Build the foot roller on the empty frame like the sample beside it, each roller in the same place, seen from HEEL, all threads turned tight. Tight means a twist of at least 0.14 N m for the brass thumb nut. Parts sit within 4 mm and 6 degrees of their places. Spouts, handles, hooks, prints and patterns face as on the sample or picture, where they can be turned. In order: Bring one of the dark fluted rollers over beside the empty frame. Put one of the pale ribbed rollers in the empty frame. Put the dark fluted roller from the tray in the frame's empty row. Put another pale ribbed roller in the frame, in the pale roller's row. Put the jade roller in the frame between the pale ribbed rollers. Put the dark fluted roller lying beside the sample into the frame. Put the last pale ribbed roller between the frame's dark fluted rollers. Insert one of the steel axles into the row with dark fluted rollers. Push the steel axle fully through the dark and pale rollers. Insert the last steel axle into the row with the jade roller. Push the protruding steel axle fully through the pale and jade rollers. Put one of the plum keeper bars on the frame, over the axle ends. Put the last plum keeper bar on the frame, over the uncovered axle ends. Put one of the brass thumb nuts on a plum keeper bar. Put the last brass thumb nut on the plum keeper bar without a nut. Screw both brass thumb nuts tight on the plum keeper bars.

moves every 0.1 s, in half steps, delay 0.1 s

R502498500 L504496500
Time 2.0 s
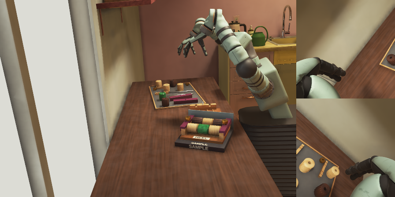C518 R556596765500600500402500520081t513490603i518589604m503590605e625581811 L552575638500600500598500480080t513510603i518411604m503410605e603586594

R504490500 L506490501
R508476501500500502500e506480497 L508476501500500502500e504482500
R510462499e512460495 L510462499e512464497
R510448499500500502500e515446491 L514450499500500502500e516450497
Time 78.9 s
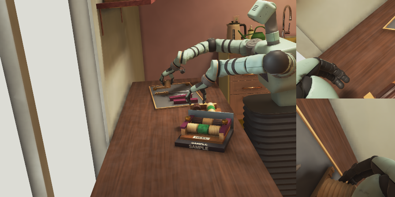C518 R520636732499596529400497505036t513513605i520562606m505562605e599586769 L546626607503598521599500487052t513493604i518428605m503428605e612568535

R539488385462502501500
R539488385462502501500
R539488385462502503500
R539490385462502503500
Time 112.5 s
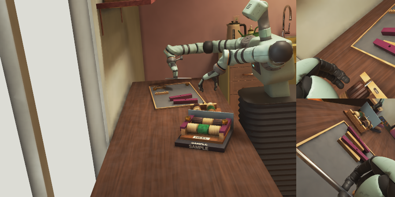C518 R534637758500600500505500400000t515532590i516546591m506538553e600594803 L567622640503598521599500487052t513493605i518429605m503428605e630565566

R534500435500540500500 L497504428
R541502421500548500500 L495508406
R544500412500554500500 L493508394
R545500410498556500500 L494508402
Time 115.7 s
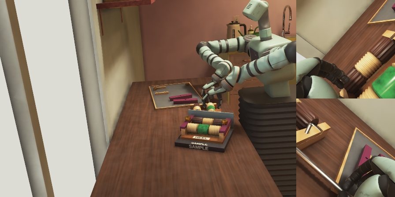C518 R573649676499599487401500510000t515532590i516546591m506538553e581588750 L566637617484599503598517489052t513494605i518428605m503428605e643566564

R500498484 L504542502e466504504
R500498482 L502534500e470502506
R499498478 L502520502
R498496470
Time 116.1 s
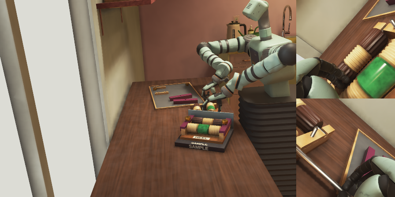C518 R573650673499599488401500510000t515532590i516546591m506538553e581588747 L566646618482598503598518488052t513494605i518428605m503428605e636567564

R498496464
R497496462
R497496462
R497498462
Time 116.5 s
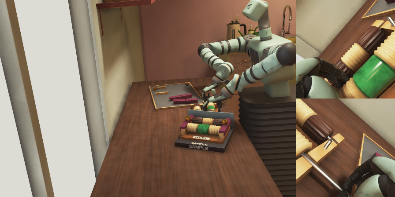C518 R572649665499599488401500510000t515532590i516546591m506538553e582589740 L566647618483598503598518488052t513494605i518428605m503428605e636568564

R498498464
R498498468t502514492i504484486
R499500478
R501500490
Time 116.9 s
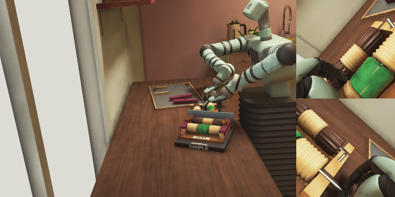C518 R571649657499599488401500510000t515532590i516546591m506538553e584590732 L566647618483598503598518488052t513494605i518428605m503428605e635568564

hold
hold
hold
hold
R502496502
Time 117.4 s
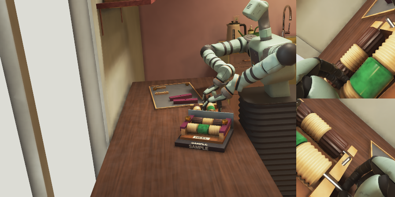C518 R571649656499599487401500510000t515532589i516546591m506538553e584590731 L566647618483598503598518488052t513494605i518428605m503428605e635568565

hold
R502498502
hold
Rt501509496i502489492
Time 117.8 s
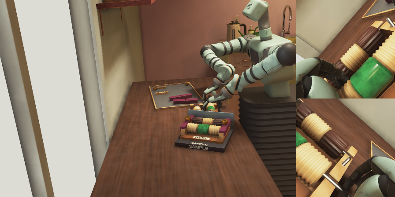C518 R571649655499599487401500510000t515532590i516546591m506538553e584590731 L566647618483598503598518488052t513494605i518428605m503428605e635568564

Rt500502499i500497498
Rt500499500i500501500
Rt500498500
Rt500498500i500502500
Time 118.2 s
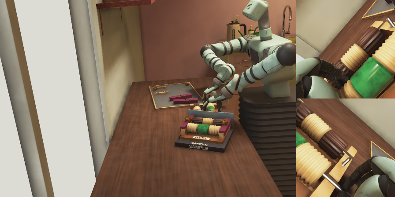C518 R571649655499599487401500510000t515530590i516547591m506538553e584590731 L566647618483598503598518488052t513494605i518428605m503428605e635568564

Rt500498500i500502500
Rt500495501i499506500m500499502
Rt499494501i499507500m500499506
Rt499496500i499505500m500498506
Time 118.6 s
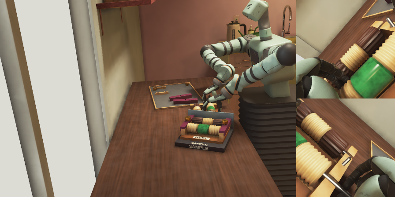C518 R571649655499599487401500510005t515527590i515551591m506537553e584590731 L566647618483598503598518488052t513494605i518428605m503428605e635568564

Rt499499500m500499506
R502494504t500501500m500500505
R502488514
R503484528496502500500
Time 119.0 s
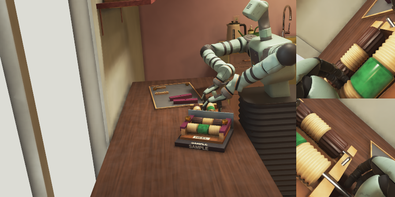C518 R571649656499599487401500510008t514525590i515554591m506536561e584590731 L566647618483598503598518488052t513494605i518428605m503428605e635568564

R504480546484502502500
R501480558474504503500
R499488561470506504500
R499496557468506504500
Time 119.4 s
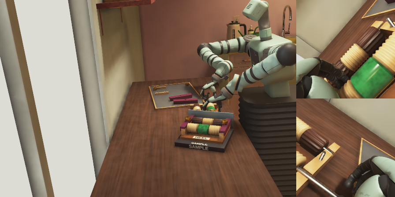C518 R571645666496596473401500513008t515525591i515554591m506536562e582589744 L566647618483598503598518488052t513494605i518428605m503428605e635568564

R501498554466506504500
R500502548468504504500e515558587
R500516534476504503500e522576566
R500524518486504504500e523574538 Lt500497500i500504500m500504500
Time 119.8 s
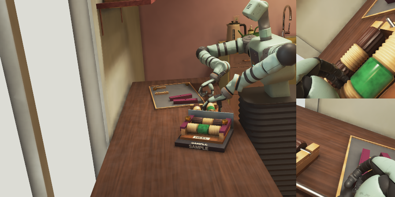C518 R570646676493587451401501516008t515525591i515554591m506536562e583598764 L566647618483598503598518488052t513494605i518428605m503428605e636568564

R500516496494502503500e515552506 Lt500495500i500505500m500505500
R500506480498500500500e506534485
R498500470e505534473 Lt500496500i500505500m500505500
R498500468e508538469 Lt500496500i500505500m500505500
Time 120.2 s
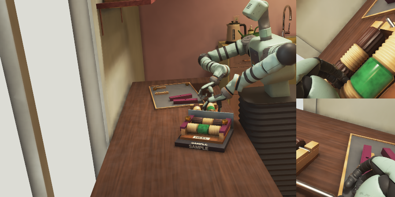C518 R569649674491585448402500517008t515525590i515554591m506536562e586610767 L566647618483598503598518488044t513490605i517433605m503433605e636567564

R498498470e508534469 Lt500496500i500505500m500505500
R499498472e505520471 Lt500501500i500505500m500505500
R499498476 Lt500497500i500502500m501500500
R499496478 Lt500491499i500504499m501501499
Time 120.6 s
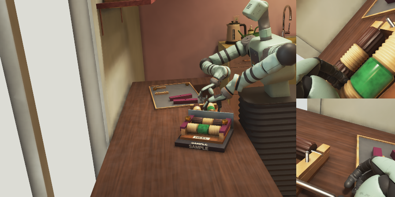C518 R568649667491585448402501517008t515525591i515554591m506536562e587616760 L566647618483598503598518488039t513489605i517437606m503437605e636568564

R500496480 L504496502t501485498i500506499m500502499
R500496480 L504492502t501485498i500507499m500504499
R502496480 Lt501485497i500510498m500506499
R500498480 L502492502m500507499
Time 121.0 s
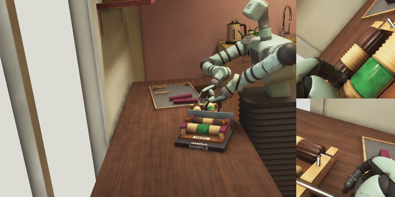C518 R568649662491585448402501517008t514525590i515554591m506536562e587617755 L566646618483598503598518488037t513487605i518437605m503436605e636567564

R500498480
R500496480 Lm500506499
R500496480 L502494502
R500498482
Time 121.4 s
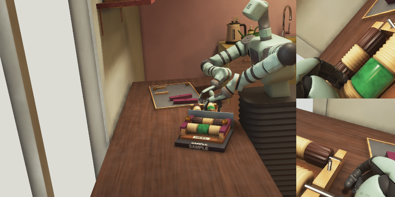C518 R567650657491585448402500517008t514525590i515554591m506536562e587617751 L566646618483598503598518488037t513487604i518437605m503437605e636567564

R500498482
R500496484e498492482
hold
hold
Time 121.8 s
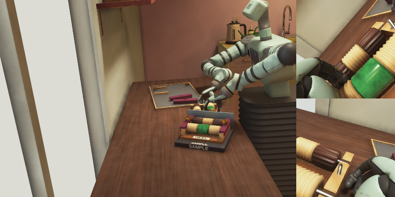C518 R567650653491585448402500517008t514525590i515554591m506536562e587616746 L566646618483598503598518488037t513487604i518437605m503437605e636567564

hold
hold
R502498500t501500500
R503498496
hold
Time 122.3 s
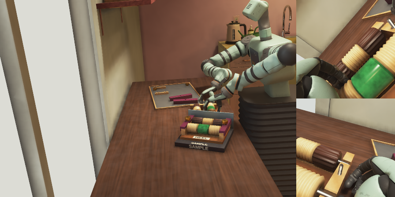C518 R567650653491585447402500517008t514525590i515554591m506536562e587616746 L566646618483598503598518488037t513487604i518437605m503437605e637567564

hold
hold
R503494510502500500500t501499501 L502498500
R504492520504500500500 L502500498t501489499i500507499m500504499
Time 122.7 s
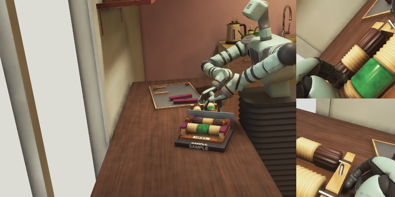C518 R567650652491585447402500517007t514525590i515554591m506536562e587616746 L566646618483598503598518488037t513487604i518437605m503437605e637567564

R504482520514498498500 L502498498t500496500i500502500m500501500
R504474514524498497500 Lt500501500i500499500m500499500
R501470508528498497500 Lt500501500i500499500
R500468504530496494500 Lt500502500i500498500m500498500
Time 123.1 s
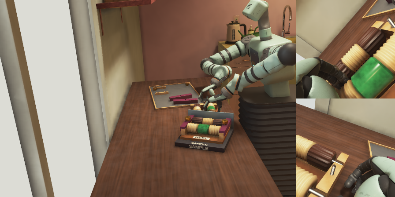C518 R567647656493590456401500516008t515525591i515554591m506536562e586613745 L566646617483598503598518488039t513488605i518437605m503436606e637568564

R502468504528496495500 Lt500502500i500498500m500497500
R504470503526496497500 L502494502t500505500i500494500m500493500
R502476504520498498500 L502486502t500504500i500493500
R502484502514498498500 L502474502t500502500
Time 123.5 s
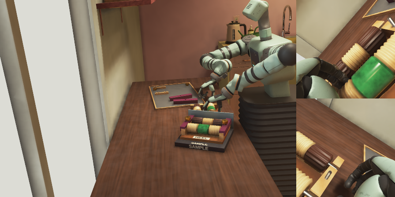C518 R567641657497597476401500513008t515525591i515554591m506536562e585604739 L566646617483598503598518488045t513491605i518434605m503433606e637568564

R502490502 L502458500500500498500
L501444494502500496500
L497438478509500491500
L495440462516502484500
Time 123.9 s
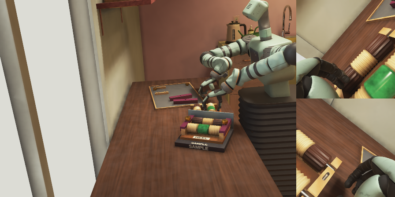C518 R567639657498598482401500512008t515525591i515554591m506536562e584601737 L566638616484599503598516488052t513493605i518428605m503429605e644567563

L492452455518502480500
L493464457518502480500
L496474466514502484500
L498482480511502491500
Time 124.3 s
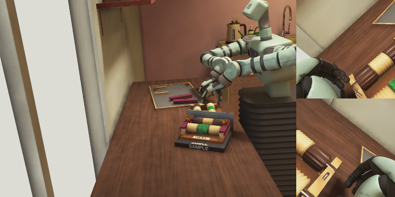C518 R567639657498598482401500513008t515525591i515554591m506536562e584601737 L565628607498599516599504488052t513493605i518428605m503429605e652568563

L501490492
hold
L502496504500500500500
hold
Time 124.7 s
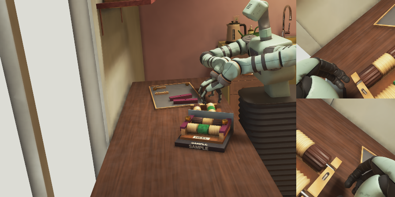C518 R567639657498598482401500513008t515525591i515554591m506536562e584601737 L564626604502598521599500487052t513493605i518428605m503429605e653568563

Ri500500501
Rt500498503i500503505m499500504
Rt500489510i500514512m499504518
Rt499477513i502526513m499523536
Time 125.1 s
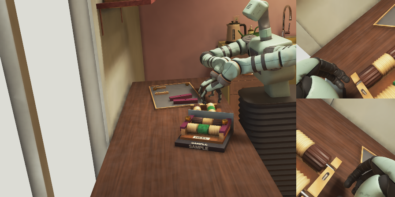C518 R567639657498598482401500513010t515524592i514556594m505536564e584601737 L564626604502598521599500487052t513493605i518428605m503429605e653568563

Rt500470509i502528508m500544538
Rt499475504i504519502m501546526
Rt498485500i504508500m502535509
Rt498493499i504504499m501518501
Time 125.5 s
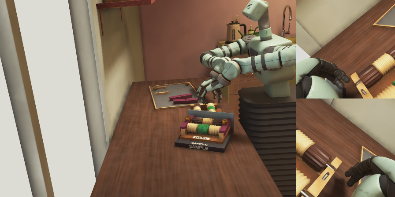C518 R567639657498598482401500513076t514493604i517586605m505578606e584601737 L564626604502598521599500487052t513493605i518428605m503429605e653568563

hold
Rt499502501i501500500m500501500
R500496504500496500500t500510501i500492501m500493500 L501492506498502500500
R497496508502490500500t500512501i500486501m500489500 L500486514496508500500
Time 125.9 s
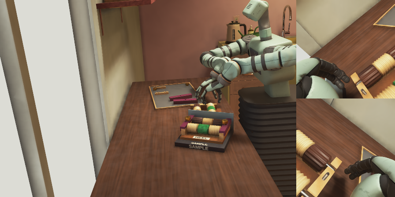C518 R567639657498598482401500512081t513491604i520588605m505589606e584601737 L564626604503598521599500487052t513493605i518428605m503429605e653568563

R490496515504478502500t500511500i500487500m500489499 L496474531494516503500
R484496520504466502500t500509500i500490499m500489499 L492462547491522505500
R477496527506456499500i500489500m500488500 L488450564487530506500
R474496531506450501500t500503498i500494500m500488500 L485440574485538506500
